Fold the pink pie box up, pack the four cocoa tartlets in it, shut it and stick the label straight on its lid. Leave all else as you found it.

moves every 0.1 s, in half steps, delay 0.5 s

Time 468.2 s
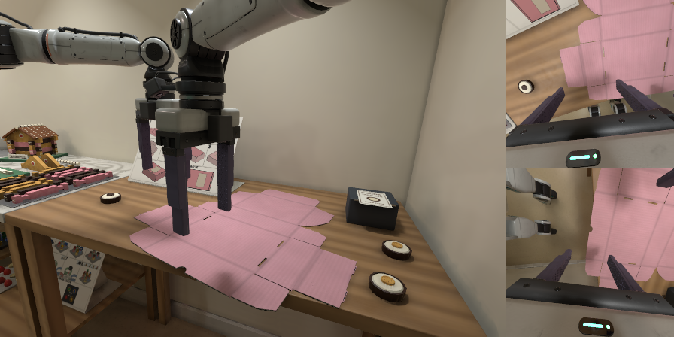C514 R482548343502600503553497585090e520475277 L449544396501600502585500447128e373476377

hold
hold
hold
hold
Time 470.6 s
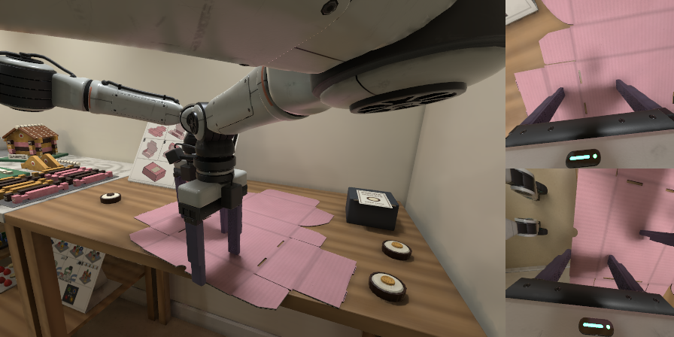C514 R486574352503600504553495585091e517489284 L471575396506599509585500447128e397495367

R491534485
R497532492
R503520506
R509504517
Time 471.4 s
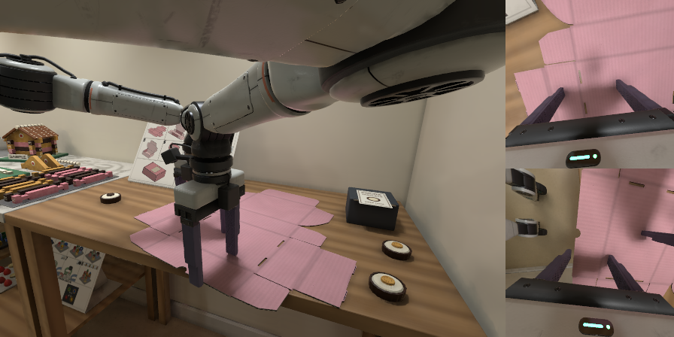C514 R485574351503600505553494585090e518488284 L471575396506599509585500447128e397495367

R512464522
R517466530
R522472537
R527478542
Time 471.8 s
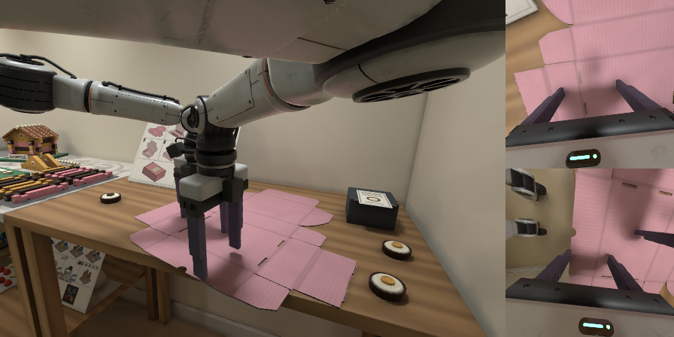C514 R487571353503600505553494585090e517487284 L471575396506599509585500447128e397495367

R528486546e478492528
R528496546
R527504542
R524510536
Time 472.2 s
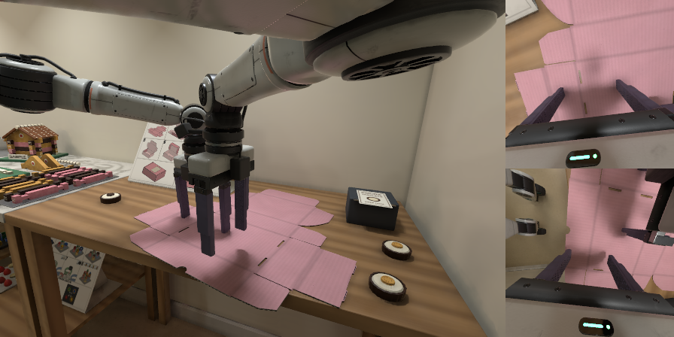C514 R490562358503600505553494585090e516484286 L471575396506599509585500447128e397495367

R522516535
R520522533
R519526529
R517530528
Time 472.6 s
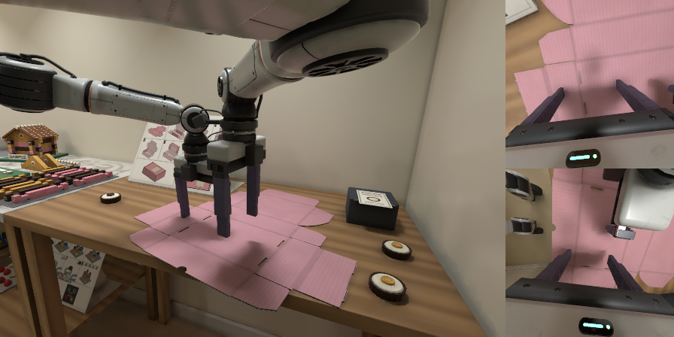C514 R495560367503600505553495585090e512483291 L471575396506599509585500447128e397495367

R514534524
R511536518
R508524511
hold
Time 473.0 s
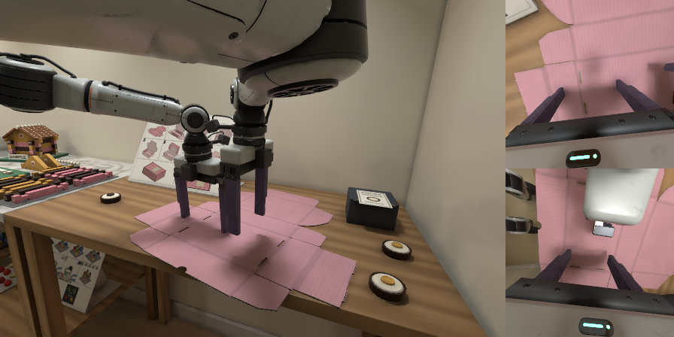C514 R500563375502600505553495585090e506488298 L471575396506599509585500447128e397495367

hold
R503502504
hold
hold
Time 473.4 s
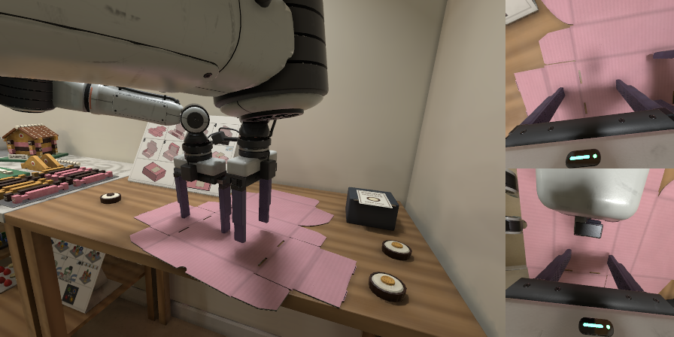C514 R502569378503600505553495585090e502492301 L471575396506599509585500447128e397495367

hold
R500500500
R494478491
R486454478500502500500e528464475
R475440460502506502500e545452454
R468440441507512503460e558450433
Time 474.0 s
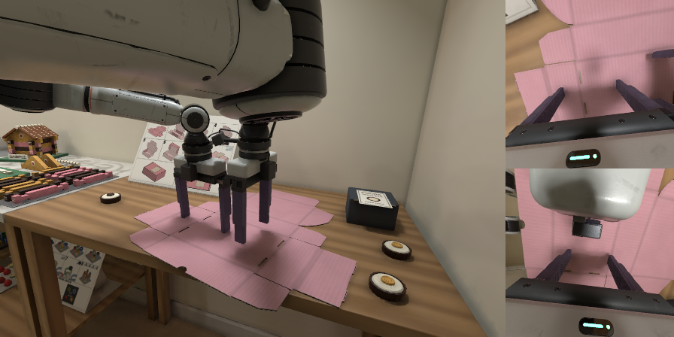C514 R502569378503600505553494585090e502492301 L471575396506599509585500447128e397495367

R479464422509516505460e565466416
R493488412507516507460e562484410
R499498409505516507500
R501500409507516505460
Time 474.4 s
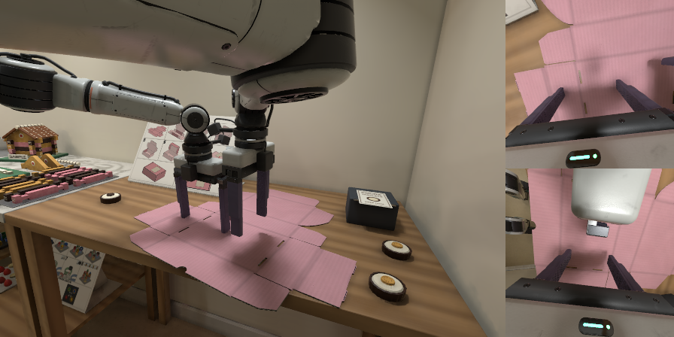C514 R499560373503600507555493583090e508485295 L471575396506599509585500447128e398495367

R501502409507516505460
R501508413507516507460
R505530422507516505460
R507556436507516505460e516522424
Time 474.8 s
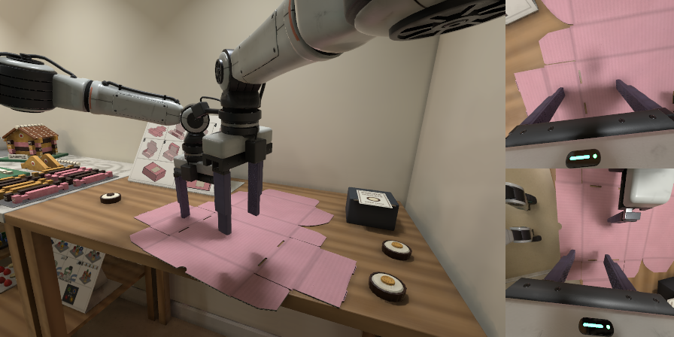C514 R495554353502599514565488575050e522480275 L471575396506599509585500447128e397495367

R511576460507516505500
R518582485507514505500
R529560528507514505500
R541528560507518505500
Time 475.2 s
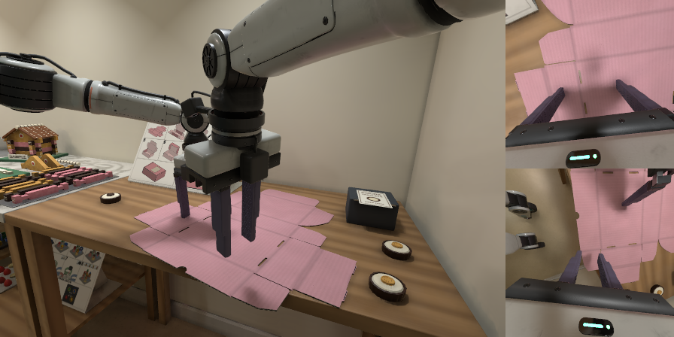C514 R495555336501598521573485567029e528481258 L471575396506599509585500447128e397495367

R547510551505524507500
R553504527502530510500
R553502527502534510500
R545500539502534510500e499498520
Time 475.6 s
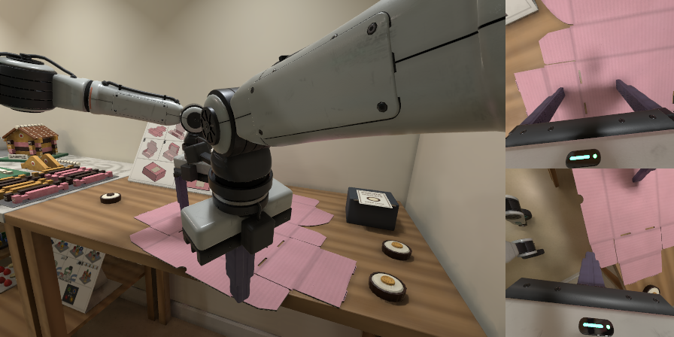C514 R499571330501596528582483555000e531489246 L471575396506599509585500447128e397495367

R533498549500534510500e492492538
R524494557500534510500
R506490562500534510500
R490490563500534510500
